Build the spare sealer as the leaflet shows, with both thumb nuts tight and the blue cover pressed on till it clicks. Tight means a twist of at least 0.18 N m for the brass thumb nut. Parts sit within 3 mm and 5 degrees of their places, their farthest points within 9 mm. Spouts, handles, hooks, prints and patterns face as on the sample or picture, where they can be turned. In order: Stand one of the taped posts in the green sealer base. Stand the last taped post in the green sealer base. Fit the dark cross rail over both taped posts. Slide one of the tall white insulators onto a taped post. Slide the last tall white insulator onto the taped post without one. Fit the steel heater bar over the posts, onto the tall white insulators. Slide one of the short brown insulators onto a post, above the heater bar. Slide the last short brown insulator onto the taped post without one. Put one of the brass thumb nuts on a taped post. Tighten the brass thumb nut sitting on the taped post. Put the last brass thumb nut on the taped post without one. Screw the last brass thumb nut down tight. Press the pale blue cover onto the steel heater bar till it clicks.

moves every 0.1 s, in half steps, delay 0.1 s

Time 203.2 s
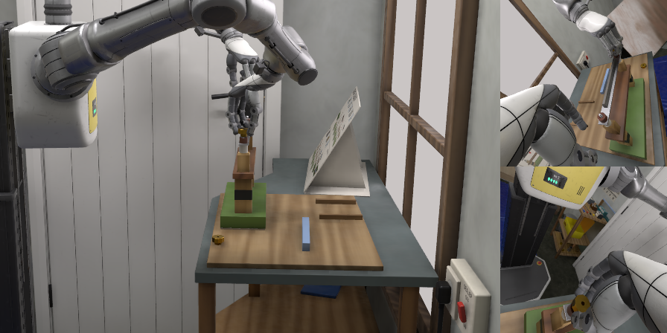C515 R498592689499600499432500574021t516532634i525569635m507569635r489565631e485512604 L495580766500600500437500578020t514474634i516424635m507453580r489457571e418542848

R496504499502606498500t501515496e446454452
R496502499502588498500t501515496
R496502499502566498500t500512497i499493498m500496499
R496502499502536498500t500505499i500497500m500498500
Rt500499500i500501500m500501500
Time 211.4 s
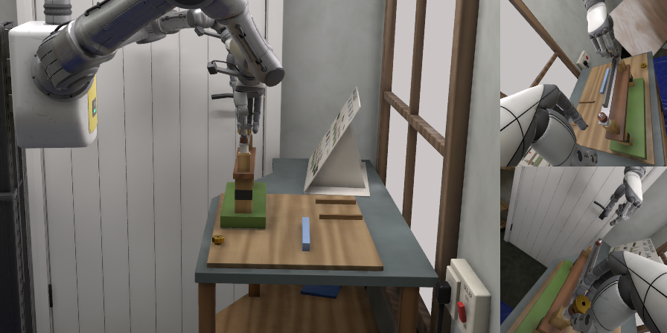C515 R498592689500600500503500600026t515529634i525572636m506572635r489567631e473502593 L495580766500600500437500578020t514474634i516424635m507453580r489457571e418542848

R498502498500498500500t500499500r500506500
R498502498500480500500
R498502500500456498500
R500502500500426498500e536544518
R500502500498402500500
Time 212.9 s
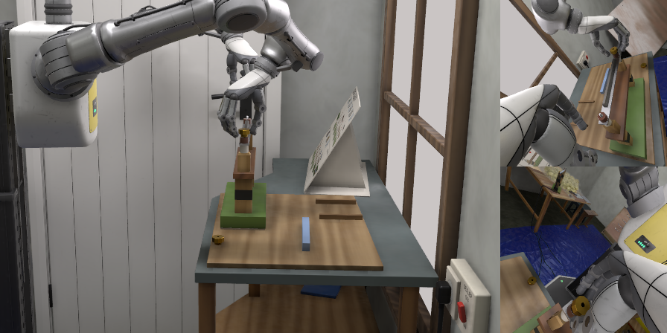C515 R498592689500600501413500451033t515526634i525576636m506575635r489575631e494515629 L495580767500600500437500578020t514474634i516424635m507453580r489457571e418542848

R498500498498386498500e492472551
R498500498498386496500e481452543
R498500498500386496500e474438531
R498500496500386498500
R498498496498386498500e479458491
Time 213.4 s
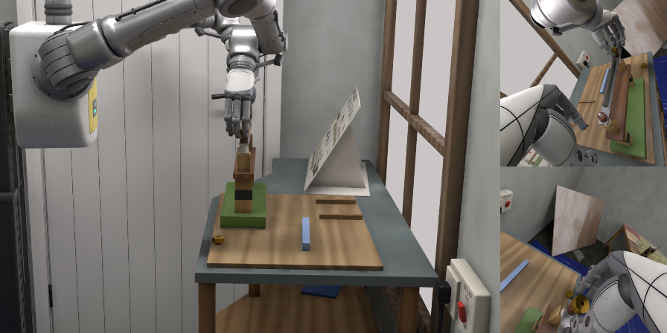C515 R498593689500600501496501400033t515526634i525576636m506575635r489575631e491507640 L495580767500600500437500578020t514474634i516424635m507453580r489457571e418542848

R500500496500388498500
R500500498500388500500
R500500496500388500500
R498500496500386498500
R498500496502388500500
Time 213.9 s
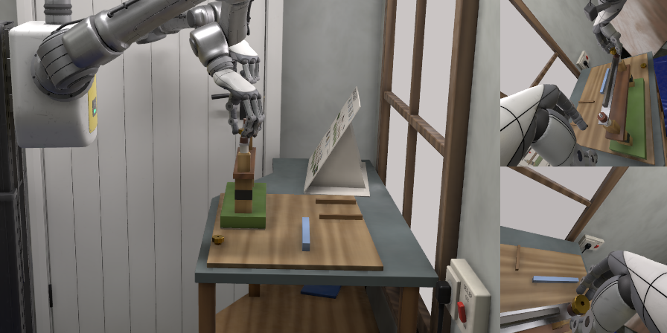C515 R498592689499600499583500444033t515526634i525576636m506575635r489575631e486499631 L495580767500600500437500578020t514474634i516424635m507453580r489457571e418542848

R498500498502388500500
R498502496502388500500
R498502496502390500500e455524379
R498500496502394502500
R498500498502410502500
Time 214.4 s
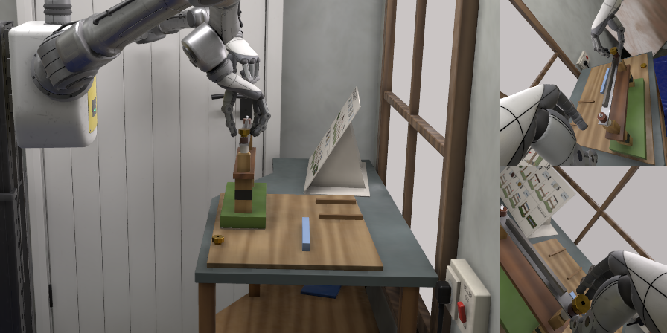C515 R498592689500600498592501540033t515526634i525576636m506575635r489575631e479503602 L495580766500600500437500578020t514474634i516424635m507453580r489457571e418542848

R500500498504430501500
R500502500504458501500
R500500500504482501500
hold
hold
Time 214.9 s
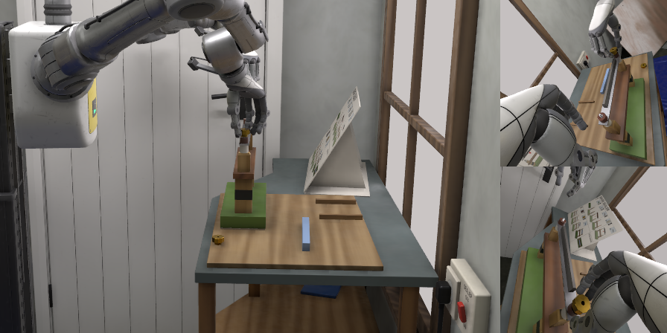C515 R498592689501600499559501581033t515526634i525576636m506575635r489575631e474508590 L495580766500600500437500578020t514474634i516424635m507453580r489457571e418542848

R496502500502502502500
Rt500502500i500497500m501498500r500499500e500496502
R498502500502502500500t501505500i500493500m501495500r500495500
Rt501509500i500490500m500491500r500492500
Rt502510500i500494500r500490500
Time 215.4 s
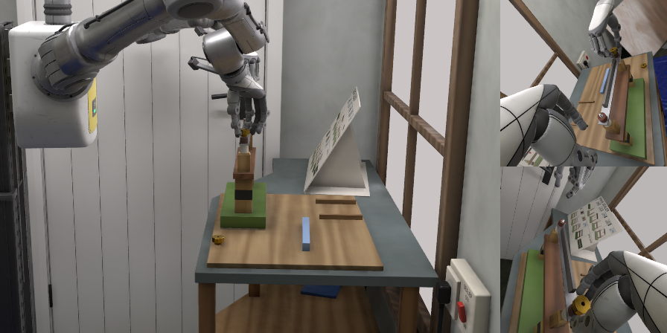C515 R498592689500600500559500581031t515527634i525574636m506574635r489575631e473508589 L495580766500600500437500578020t514474634i516424635m507453580r489457571e418542848

R498502498t500499500i500498500m500498500r500495500
Rt501511496i499492497m500497498r500495500
Rt502524491i498485494m500493496
Rt504534486i497480492m500491495
Rt503533487m500491496
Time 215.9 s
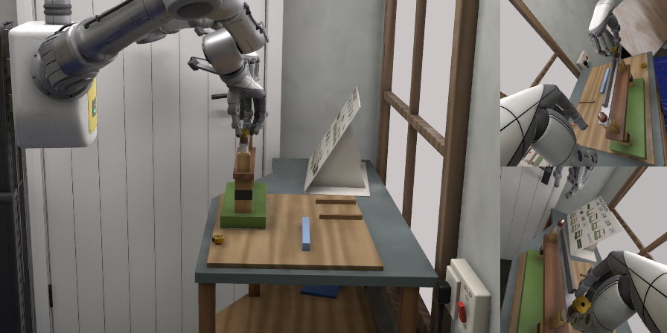C515 R498592689500600501559500581021t515531634i525568635m507569635r489564631e473508589 L495580766500600500437500578020t514474634i516424635m507453580r489457571e418542848

Rt503528490i498483494
Rt502522493i499486496m499492498
R496502499500516500500t502522493
R496502499500540500500t502522492
R496502500498568500500t502523492i497486495m500492497
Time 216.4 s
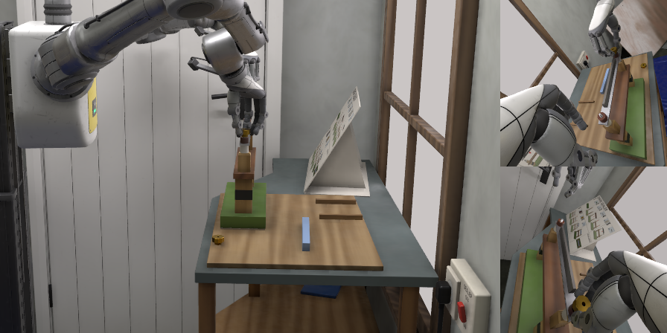C515 R498592689500600501560500580020t516533634i526567636m507570635r489563631e474507590 L495580766500600500437500578020t514474634i516424635m507453580r489457571e418542848

R498502500498594500500t502526490i497484494m500491496
R498502502498610500500t503529489i497482493m500490496
R498502502498614498500t503531488i497481493m500489496
R498502500498614498500t503531488
R498502498498616500500t503531487e533490623
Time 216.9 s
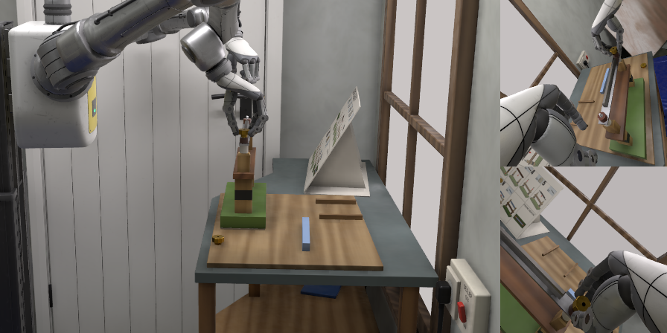C515 R498592689499600501598501519019t516533634i525567636m507569635r489563631e482502610 L495580766500600500437500578020t514474634i516424635m507453580r489457571e418542848

R496502499498614500500t503531487
R496502499496614500500t503531487
R496502499498614500500t503531488
R496502499498614502500t503531488e519526554
R496502497500614502500t502531487
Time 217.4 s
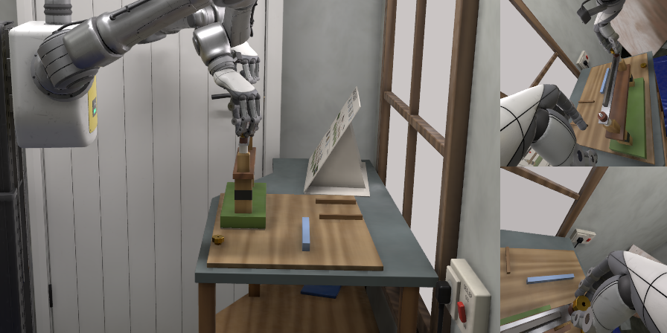C515 R498592689500600501559500420019t516533634i525568636m507570635r489563631e489504635 L495580767500600500437500578020t514474634i516424635m507453580r489457571e418542848

R496502499500614502500t502531487
R498502498500614502500t502531487e515532504
R498502498500612502500t502531487
R498502498500612500500t502531487
R498502496500612500500t502530487
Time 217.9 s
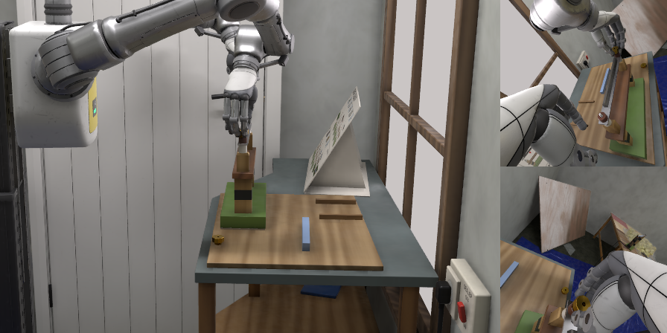C515 R498592689500600500462500408019t516533634i525568636m507570636r489563631e493511638 L495580767500600500437500578020t514474634i516424635m507453580r489457571e418542848

R500502496502612500500t502530487e501520445
R500504496502614500500t502530487
R498502496502614500500t502530488
R498502496502612500500t502530488
R498504496502612500500t502530488
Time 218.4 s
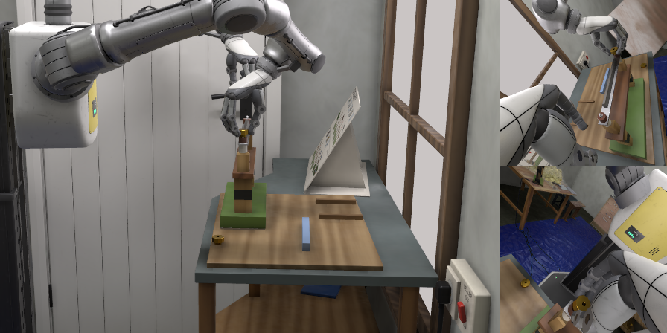C515 R498592689500600500401500484019t516533633i525568636m507570636r489563631e493516623 L495580767500600500437500578020t514474634i516424635m507453580r489457571e418542848

R498504496502612500500t502530488
R498502496502614500500t502530488
R498502496502612498500t502530488
R498504496502612498500t502530488
R496504497502612498500t502530488m499488495
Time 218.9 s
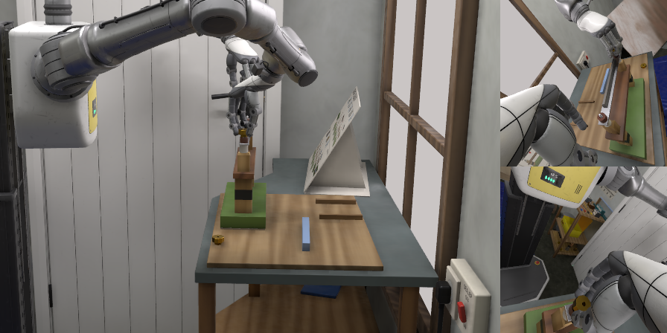C515 R498592689499600499434500575019t516533633i525568636m507570636r489563631e484515600 L495580766500600500437500578020t514474634i516424635m507453580r489457571e418542848

R496502499502596498500t502530488
R496502499502574498500t501527490i498482494m499490496
R496502499502544498500t500513496i499492497m500495498
Rt500499500i500501500m501500500
Rm501501500r500501500
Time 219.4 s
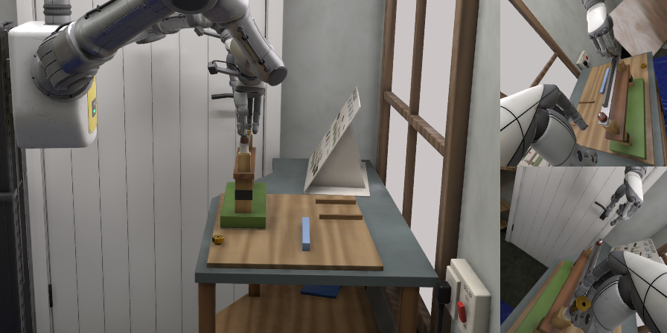C515 R498592689499600500504500600019t516533634i525567636m506569635r489563631e473504592 L495580766500600500437500578020t514474634i516424635m507453580r489457571e418542848

R498502498m500501500
Rt500500499i500501500m500501500r500502500
Rt500499500i500502500m500502500r500503500
Rt499495500i499507500m500506500r500507500
Rr500510500
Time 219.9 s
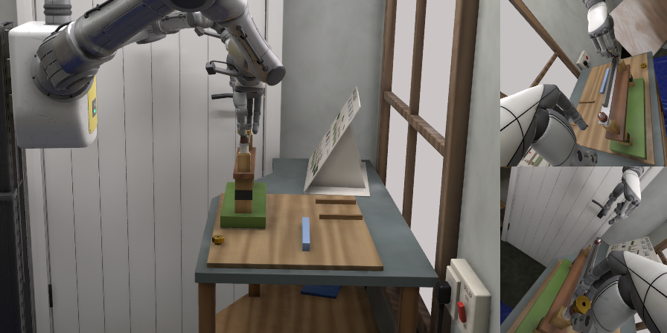C515 R498592689500600501505499600025t515530633i525571636m507572636r489566631e472504592 L495580766500600500437500578020t514474634i516424635m507453580r489457571e418542848

Ri500504500m500503500r500509500
Rm499500500
R498502500500484500500e508510503
R498502500500460500500m500499500
R500502500498432500500
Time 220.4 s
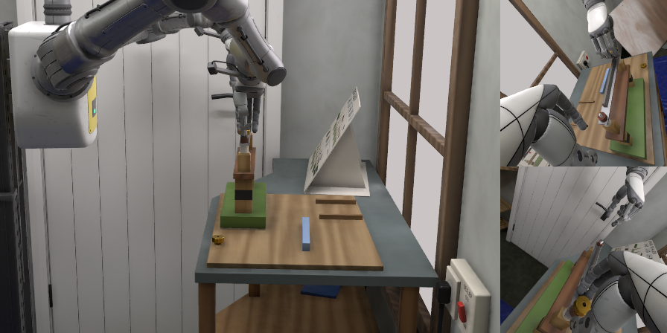C515 R498592689500600500497500600034t515526634i525576636m506576636r489576631e473504592 L495580766500600500437500578020t514474634i516424635m507453580r489457571e418542848

R500502498500410500500
R498502500500398500500
R498502500500394500500
R496502502498392500500
R496502500498392500500e548514595
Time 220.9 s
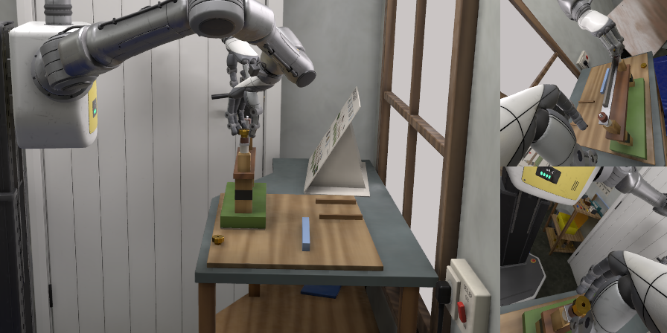C515 R498592688500600501424500565034t514525634i525576636m507576636r489576631e484516600 L495580766500600500437500578020t514474634i516424635m507453580r489457571e418542848

R498500500498394500500
R498500500498392500500
R498502500498392500500
R498502500498392498500e517490591
R498500500498394498500
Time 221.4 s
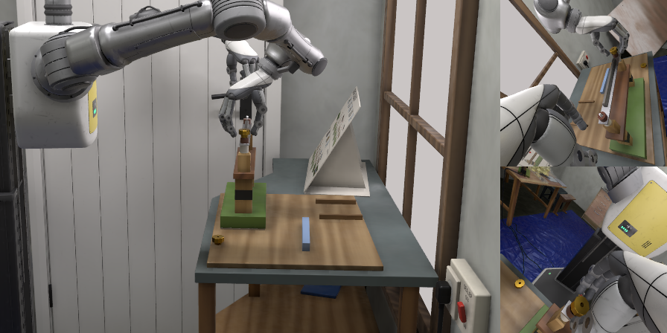C515 R498593689499600501403500475034t514525634i525576636m507576636r489576631e493519622 L495580767500600500437500578020t514474634i516424635m507453580r489457571e418542848

R498500498498394498500
R498502498498392498500e497476561
R500502498498392498500e485448558
R498500498498394498500
R498498498500392498500e481454525
